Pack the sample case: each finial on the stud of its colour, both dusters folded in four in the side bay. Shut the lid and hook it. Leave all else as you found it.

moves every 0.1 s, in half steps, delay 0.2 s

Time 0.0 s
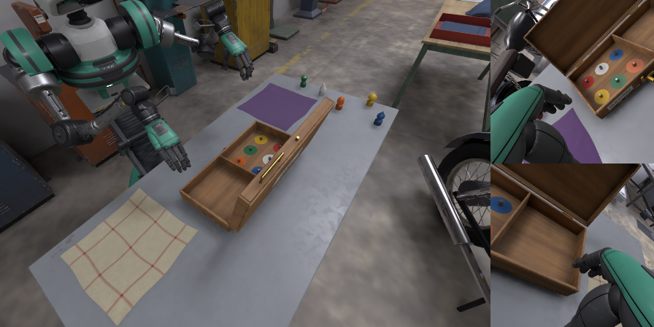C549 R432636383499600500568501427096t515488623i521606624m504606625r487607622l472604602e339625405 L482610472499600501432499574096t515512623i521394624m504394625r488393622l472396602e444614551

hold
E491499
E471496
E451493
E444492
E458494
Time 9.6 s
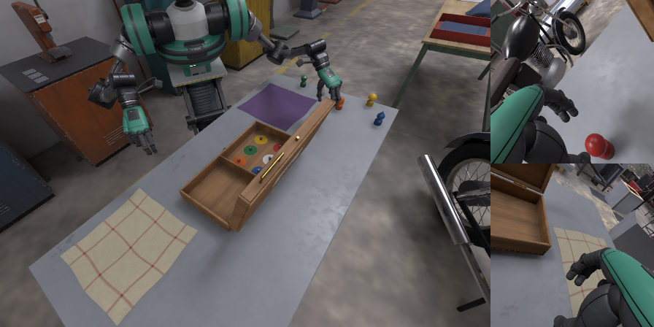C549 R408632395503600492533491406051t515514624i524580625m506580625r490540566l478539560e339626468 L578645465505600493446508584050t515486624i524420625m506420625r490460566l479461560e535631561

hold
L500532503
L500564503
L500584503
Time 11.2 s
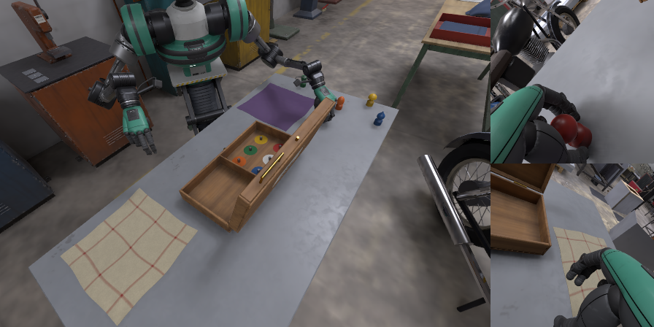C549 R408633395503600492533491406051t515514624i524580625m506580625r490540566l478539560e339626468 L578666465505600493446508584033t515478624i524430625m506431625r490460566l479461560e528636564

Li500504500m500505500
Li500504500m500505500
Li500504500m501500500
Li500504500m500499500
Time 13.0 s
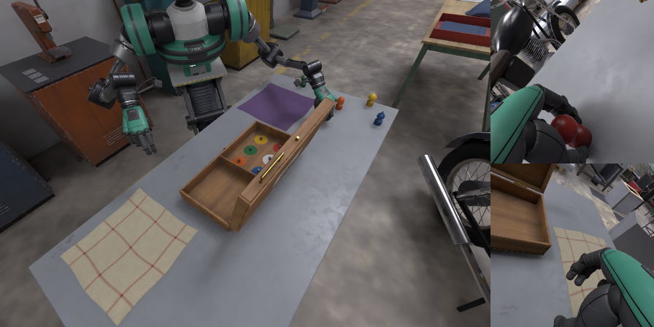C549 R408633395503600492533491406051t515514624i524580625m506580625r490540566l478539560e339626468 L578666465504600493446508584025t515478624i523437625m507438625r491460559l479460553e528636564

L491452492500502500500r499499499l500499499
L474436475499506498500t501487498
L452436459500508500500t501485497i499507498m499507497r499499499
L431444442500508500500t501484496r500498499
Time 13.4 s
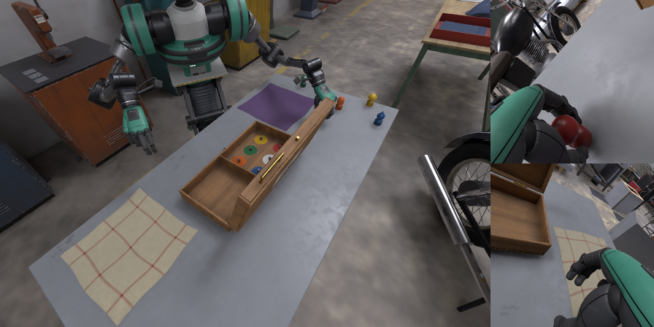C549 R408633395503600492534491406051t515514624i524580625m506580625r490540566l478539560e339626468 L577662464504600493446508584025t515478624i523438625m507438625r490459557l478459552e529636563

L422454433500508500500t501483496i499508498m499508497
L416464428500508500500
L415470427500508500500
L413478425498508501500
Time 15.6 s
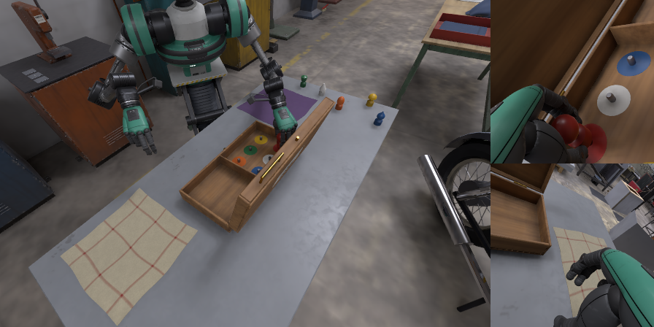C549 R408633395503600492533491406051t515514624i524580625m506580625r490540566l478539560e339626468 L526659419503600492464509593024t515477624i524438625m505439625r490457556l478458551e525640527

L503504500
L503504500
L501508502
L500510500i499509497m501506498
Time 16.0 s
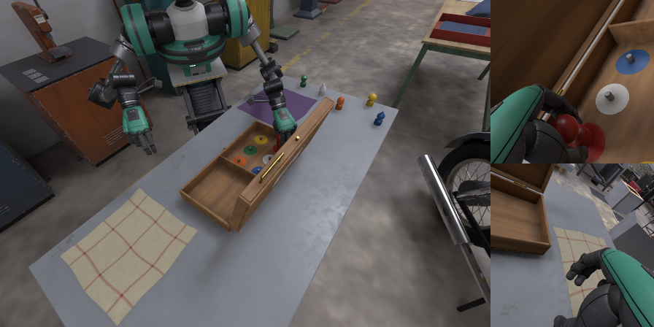C549 R408633395503600492533491406051t515514624i524580625m506580625r490540566l478539560e339626468 L526660419503600492464509593024t515477624i524438625m505439625r490457556l478458551e524640527

L500510500
L500508500
L500510500
L498508501
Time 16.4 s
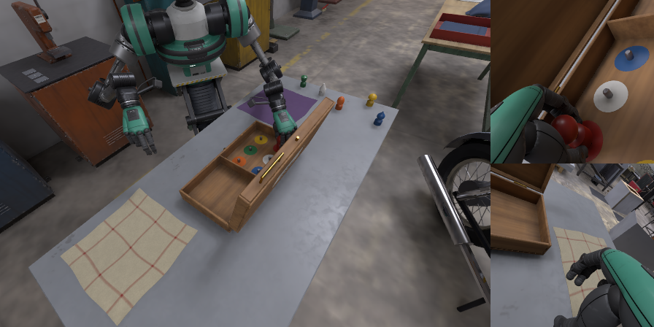C549 R408633395503600492533491406051t515514624i524580625m506580625r490540566l478539560e339626468 L526663419503600492464509593024t515477624i524438625m507438625r490457556l478458551e524641528

L498506501
hold
hold
L500498500
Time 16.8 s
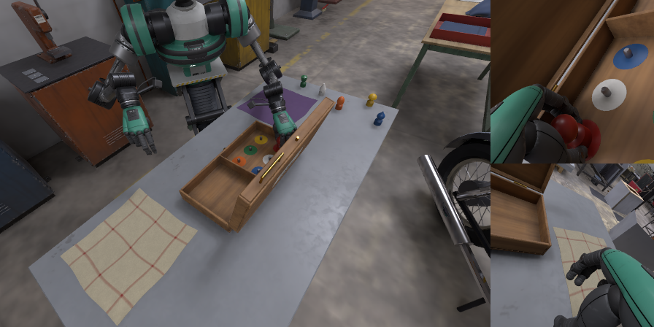C549 R408633395503600492533491406051t515514624i524580625m506580625r490540566l478539560e339626468 L526664419503600492464509593024t514477624i524438625m507438625r490457556l478458551e524641528

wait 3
L500498500
hold
Lt503484496m499507497
hold
hold
Lt501493499i499504499m500503499
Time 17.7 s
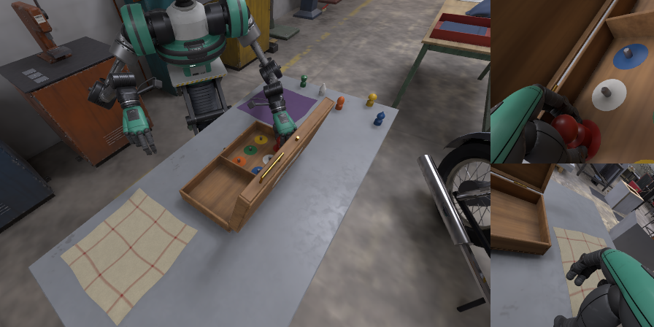C549 R408633395503600492533491406051t515514624i524580625m506580625r490540566l478539560e339626468 L526664419503600492464508593024t515477624i524438625m506438625r490457556l478458551e524641528

Lt499500500i500499500m501500500
Lt499501500m501499500
Lt500501500i500498500m500498500
Lt500502500i500498500m500498500
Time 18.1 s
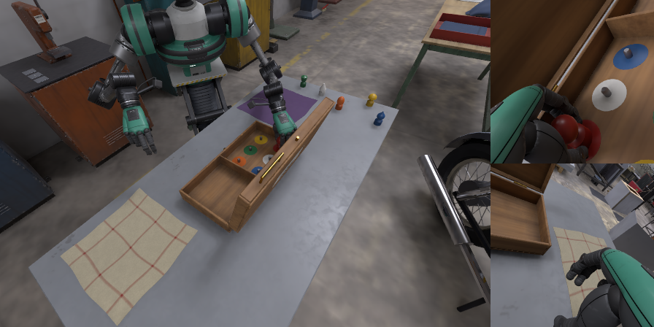C549 R408633395503600492533491406051t515514624i524580625m506580625r490540566l478539560e339626468 L526664419503600492464509593026t515478624i524437625m506438625r490457556l478458551e524641528

Lt500503500i500497500m500496500
Lt500507500i500489500m500488500r500501502l500500502
Lt500505500r500502506l501502505
Lt500501500r500502504l501503505
Lt500497500i499498500m500496500r500502506l501502505
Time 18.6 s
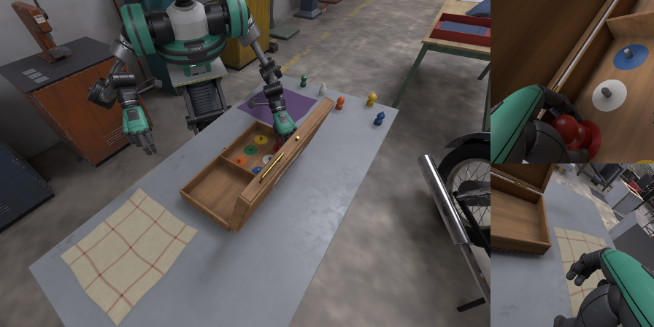C549 R408633395503600492533491406051t515514624i524580625m506580625r490540566l478539560e339626468 L526664419503600492464509593036t515483624i524432625m507432626r490457556l478458551e524641528

Lm500497500r500501505l500500503
Lm500497500l500500502
L502490499t500503500i500496500m500492500r500500502l500500502
L500472500t500504500m499490500r500500501
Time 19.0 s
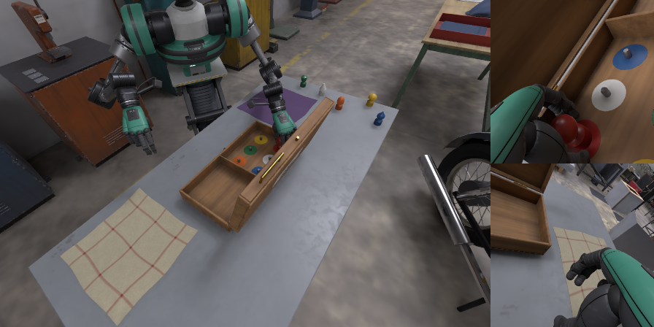C549 R408633395503600492533491406051t515514624i524580625m506580625r490540566l478539560e339626468 L526664420503600492464509593042t515483624i524425625m507426625r490460564l479461558e524641528

L502448499502498499500m499491500
L503428500500496500500m499494500
L512422516500492500500
L527428542500488500500m500502500
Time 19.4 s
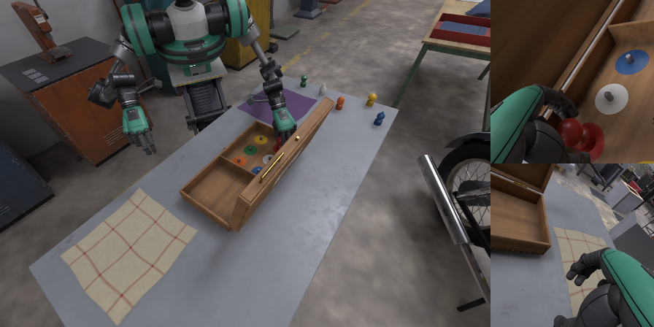C549 R408633395503600492533491406051t515514624i524580625m506580625r490540566l478539560e339626468 L526659420503600492464508593051t515486624i524421625m506419625r490460566l479461560e525640526

L543446567500486500500m501504500
L555466583500484500500
L559482591502484499500
L560490593503484500500m500501500
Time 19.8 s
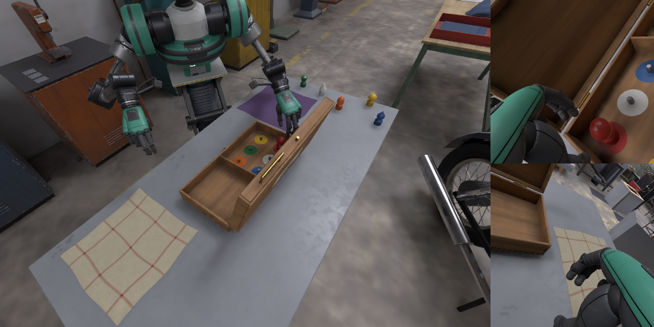C549 R408633395503600492534491406051t515514624i524580625m506580625r490540566l478539560e339626468 L531644427504600491457509590052t515486624i524421625m506418625r490460566l479461560e528638528

L561494594501484502500
L561496594500484500500
L561498594502484499500
L563500593503484500500
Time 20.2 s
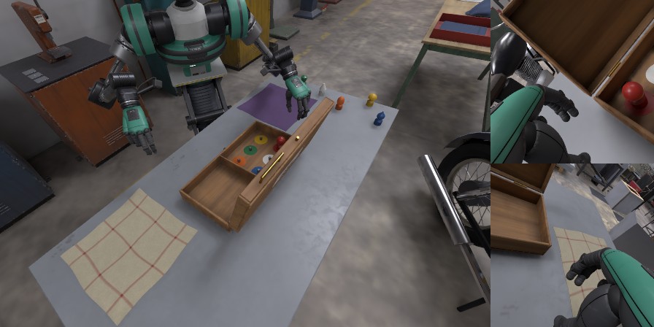C549 R408633395503600492534491406051t515514624i524580625m506580625r490540566l478539560e339626468 L543641446504600492447509584051t515486624i524421625m507420625r490460566l479461560e532637545

L563500593503484500500
L561502594500484500500
L561504594500484500500
L561504594502484499500
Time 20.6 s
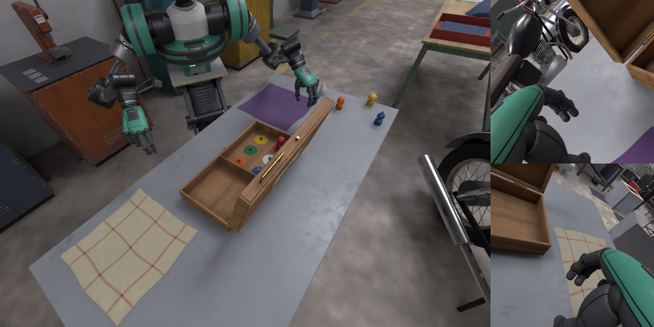C549 R408633395503600492534491406051t515514624i524580625m506580625r490540566l478539560e339626468 L555641465505600493438509578051t515486624i524421625m506420625r490460566l479461560e529637561

L561504594502484499500
L563506593502484499500
L563506593503484500500
L560506593503484500500
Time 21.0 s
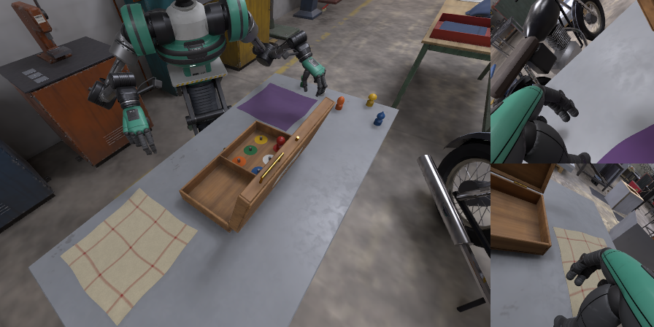C549 R408633395503600492534491406051t515514624i524580625m506580625r490540566l478539560e339626468 L568642485506600493430509570051t515486624i524421625m506420625r490460566l479461560e520638573

L559506591500484500500
L559506588500484500500
L552506579502484499500
L543506568502484499500
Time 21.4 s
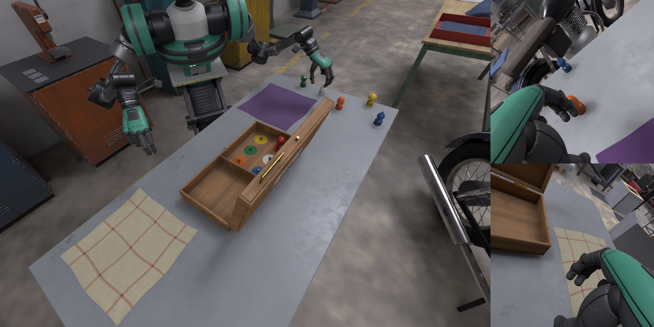C549 R408633395503600492534491406051t515514624i524580625m506580625r490540566l478539560e339626468 L580643504506600494422509562051t515486624i524421625m506420625r490460566l479461560e513638580

L531504547502488499500
L514500522500494500500
hold
hold
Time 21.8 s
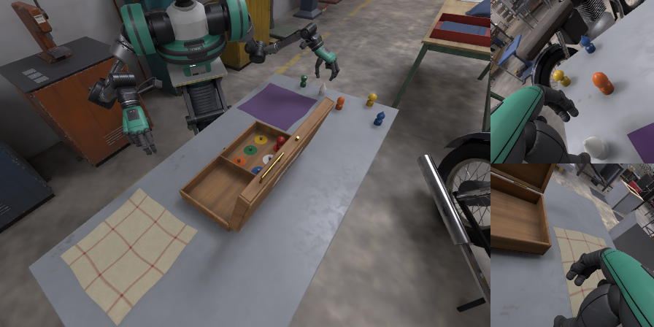C549 R408632395503600492534491406051t515514624i524580625m506580625r490540566l478539560e339626468 L589644518507600495416509554051t515486624i524421625m506420625r490460566l479461560e510637582

L506512498
L512528499
L509550498
L503566500
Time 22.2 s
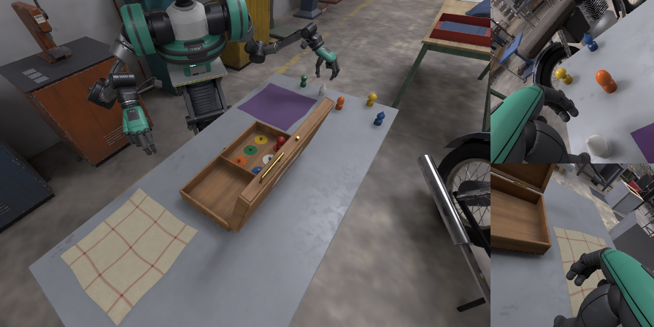C549 R408633395503600492533491406051t515514624i524580625m506580625r490540566l478539560e339626468 L590645519507600495416509553051t515486624i524421625m506420625r490460566l479461560e509638582

L500572500
L498568501
L498554501
L500540500t500497500i500503500m500503500
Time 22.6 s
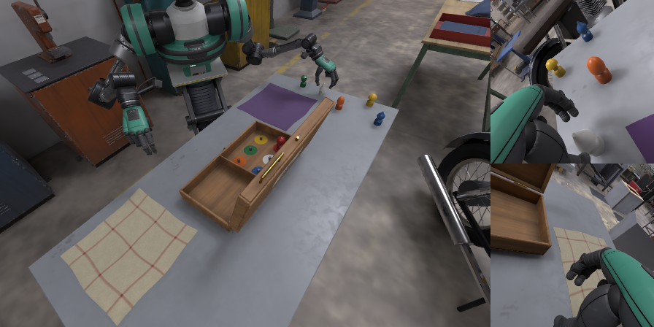C549 R408633395503600492533491406051t515514624i524580625m506580625r490540566l478539560e339626468 L592657519507600495416508553051t515486624i524421625m506420625r490460566l479461560e505640582

L499524498t500495500i500505500m500505500
Li500505500m500505500
L500502500t500495500i500505500m500505500
Li500505500m500505500
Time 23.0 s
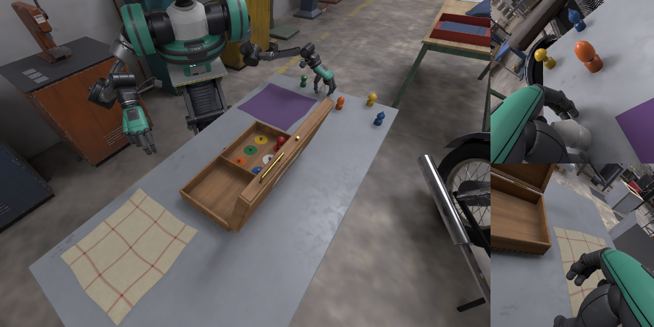C549 R408632395503600492533491406051t515514624i524580625m506580625r490540566l478539560e339626468 L591666519507600495416508553047t515485624i524423625m506423625r490460566l479461560e501641581

Lt501495500i500505500m500505500
Lt500495500i500505500m500505500
Lt500495500i500505500m500505500
Lt500495500i500505500m500505500
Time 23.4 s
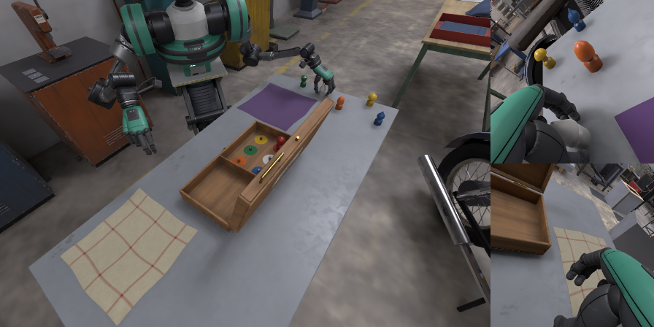C549 R408633395503600492533491406051t515514624i524580625m506580625r490540566l478539560e339626468 L591666519507600495416508553037t515482625i524430625m506429625r490460566l479461560e501641581

Lt500499500i500505500m500505500
Li500505500m500505500
Li500501500m500505500
Lt501494499i500502499m500501499
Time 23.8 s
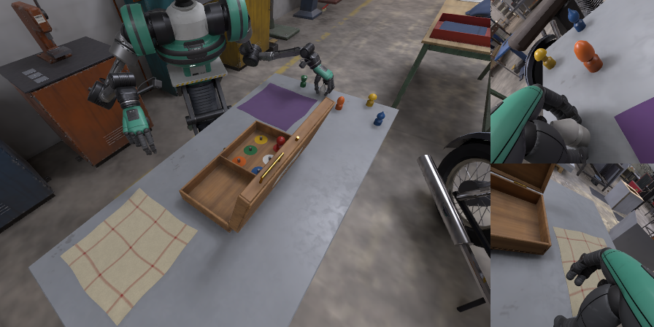C549 R408633395503600492533491406051t515514624i524580625m506580625r490540566l478539560e339626468 L591666519507600495416508553028t515479625i524436626m506435625r490460566l479461560e501641581

Lt501487497i499504498m500503498r500500498l500500498
Lt502480496i499507498m499505497r500500497
Lt502481496i499508498m499507497r500500497l501500497
Lt501484497r500500497
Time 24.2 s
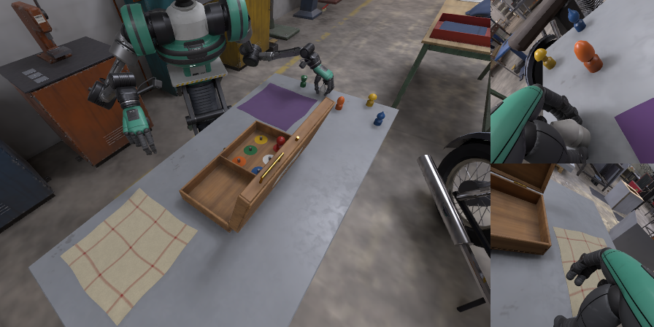C549 R408633395503600492533491406051t515514624i524580625m506580625r490540566l478539560e339626468 L591666519507600495416508553026t515478624i524437625m507437625r490460565l478461559e501641581

L500498500t501483496i498510497m500508497r500500497l501499498
L497478500502504499500t501485496i498509497m500507497r500500497l501499498
L491454494502510499500t501484496r500500497l500500498
L472440476499518498500t501486497m500506498l500500498
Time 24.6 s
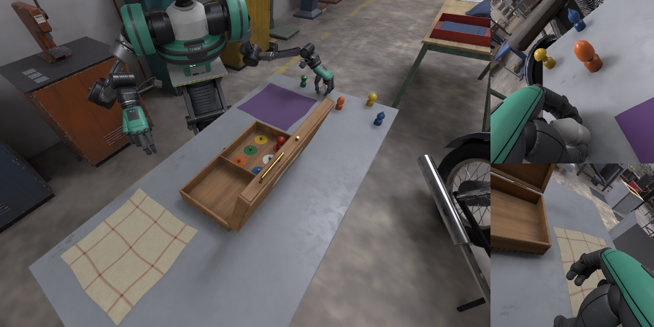C549 R408633395503600492533491406051t515514624i524580625m506580625r490540566l478539560e339626468 L591666519507600495416508553024t515476624i524437625m506437625r490460561l479460556e501641581

L450442457498522501500t501484496m500507497r500499497l500500498
L431450439500524500500t501483495l500499498
L421460429500524500500l500499498
L419468423500524500500r499499499
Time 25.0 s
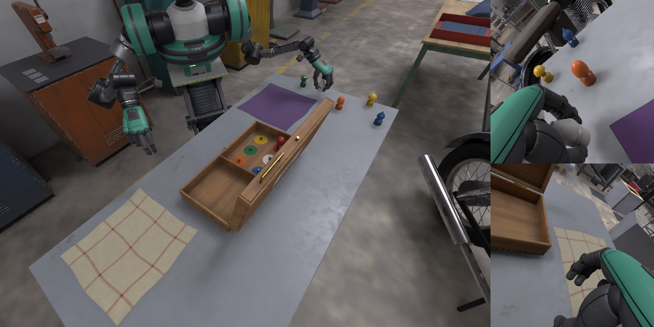C549 R408632395503600492533491406051t515514624i524580625m506580625r490540566l478539560e339626468 L586656514507600494422509562024t515476624i524437625m506437625r490460558l479460553e504639583

L423472421500524500500t502483496l500499499
L425476417498522501500
L425482414498522501500r500498499
L427484413500524500500
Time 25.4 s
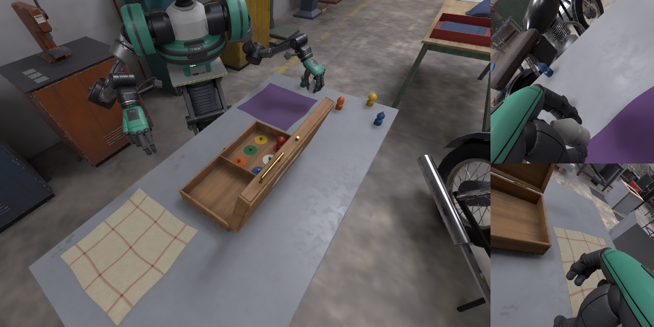C549 R408633395503600492533491406051t515514624i524580625m506580625r490540566l478539560e339626468 L570649498506600494434509574024t514476624i524437625m506437625r490458557l478459551e506639581

L428484411500524500500
L431486412500524503500
L434488409498524501500
L435490407498524501500
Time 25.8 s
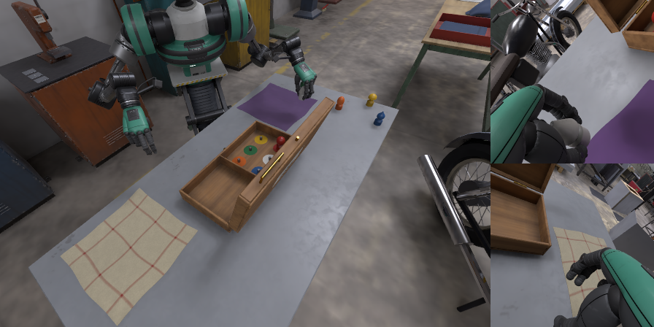C549 R408633395503600492533491406051t515514624i524580625m506580625r490540566l478539560e339626468 L555646480505600493447509584024t515476624i524437625m506437625r490457556l478458551e515640574

L436490405498524501500
L438490404498524501500
L441492402498522501500
L443494401498522501500
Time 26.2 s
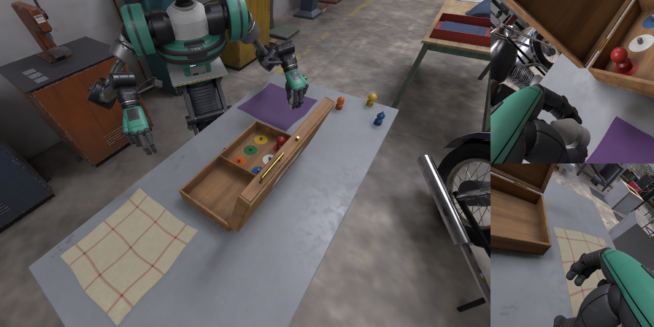C549 R408633395503600492533491406051t515514624i524580625m506580625r490540566l478539560e339626468 L541644461503600492462508592024t515476624i524437625m506437625r490457556l478458551e525639561

L444496399498524501500
L447498397498524501500
L449500396498524501500
L453502395497524500500
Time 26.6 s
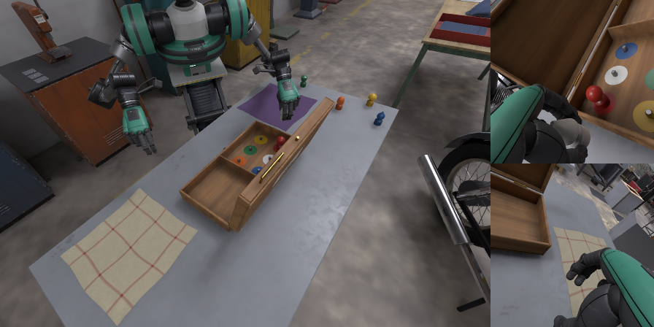C549 R408633395503600492533491406051t515514624i524580625m506580625r490540566l478539560e339626468 L529644440502600492478508597024t515476624i523437625m506437625r490457556l478458551e530639541

L456506395497524500500
L460512400498522501500
L466518408498522501500
L478532434498522501500
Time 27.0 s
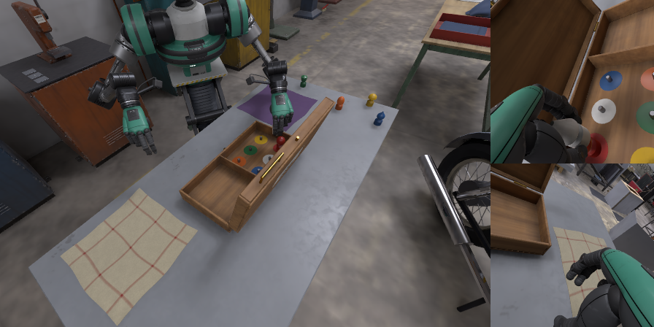C549 R408633395503600492533491406051t515514624i524580625m506580625r490540566l478539560e339626468 L519645419501600492495508600024t515476624i523437625m506437625r490457556l478458551e527636522

L488546461497520500500
L494550485496512501500
L499542496
L500526500
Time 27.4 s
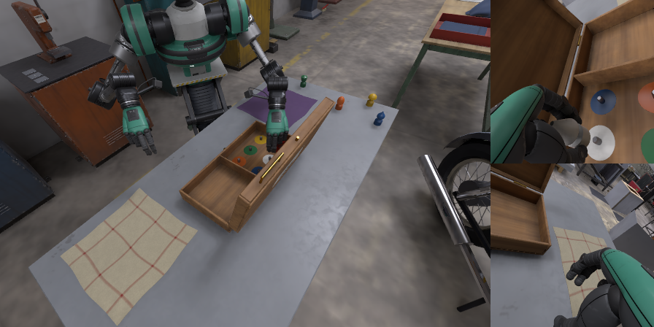C549 R408633395503600492533491406051t515514624i524580625m506580625r490540566l478539560e339626468 L514652405500600493510507599024t515476624i524437625m506437625r490457556l478458551e524634511

L500508500500500500500
hold
hold
L498498501
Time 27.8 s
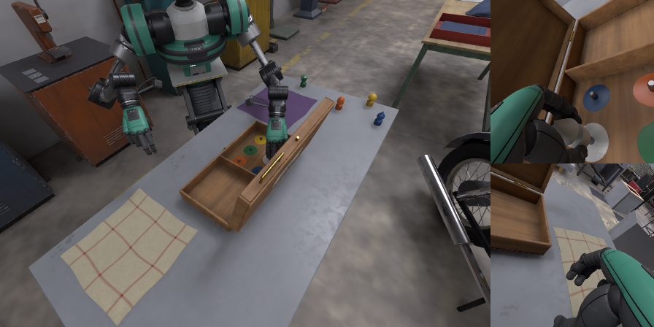C549 R408633395503600492533491406051t515514624i524580625m506580625r490540566l478539560e339626468 L514658404499600491512509599024t515476624i524437625m506437625r490457556l478458551e523635512

L496502501
L494506502
L492508503
L496506501
L499504498
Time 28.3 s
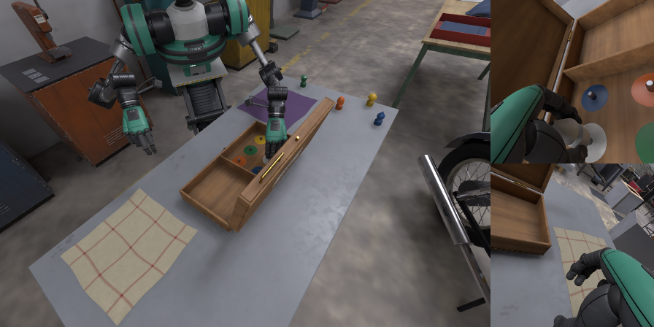C549 R408633395503600492533491406051t515514624i524580625m506580625r490540566l478539560e339626468 L513659404499600492512509599024t515476624i524437625m506437625r490457556l478458551e522636513

L502504499
L502506499
L500508500
L498510501
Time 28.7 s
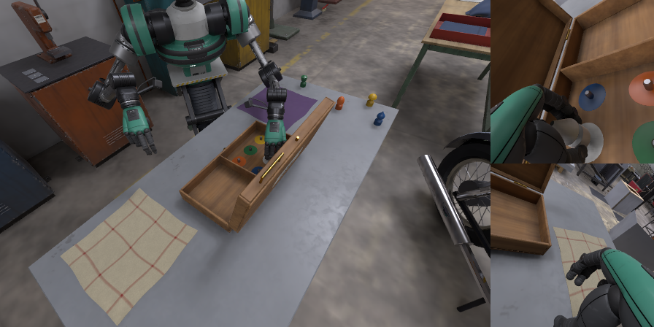C549 R408633395503600492533491406051t515514624i524580625m506580625r490540566l478539560e339626468 L513660404499600491512509599024t515476624i524437625m506437625r490457556l478458551e522636513

L498510501
L500510500
L500508500
L500506500
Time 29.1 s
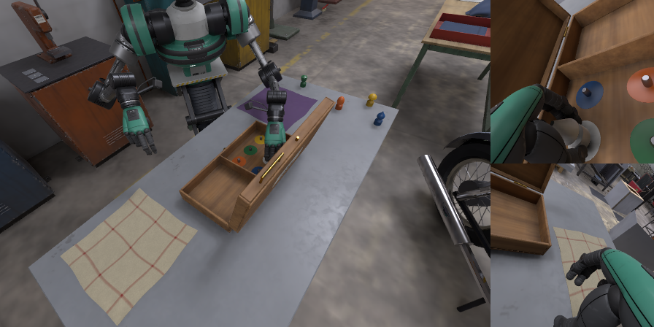C549 R408633395503600492533491406051t515514624i524580625m506580625r490540566l478539560e339626468 L513663404499600492512509599024t515476624i523437625m506437625r490457556l478458551e522637513

L500502500
hold
hold
L498502501t500488497i499507498m500505498
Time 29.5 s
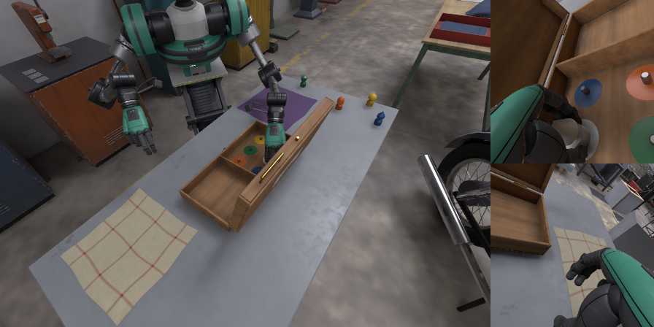C549 R408633395503600492533491406051t515514624i524580625m506580625r490540566l478539560e339626468 L513664404499600491512509599024t515476624i523437625m506437625r490457556l478458551e521637513

Lt500496500i500502500m500501500
Lt500501500i500499500m500499500
Lt501501500i500499500m500499500
Lt501502500i500498500m500498500
Lt501503500i500498500m500498500
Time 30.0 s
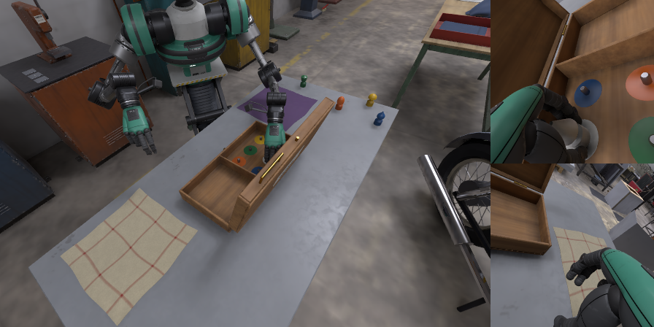C549 R408633395503600492533491406051t515514624i524580625m506580625r490540566l478539560e339626468 L513664404499600491512509599027t514478624i524436626m506436625r490457556l478458551e521637513

Lt501507500i500492500m500492500r500501502l500501501
Lt501509500i500490500m500490500r500502504l501502503
Lt501509500r500503505l501502506
Lt501507500r500501506
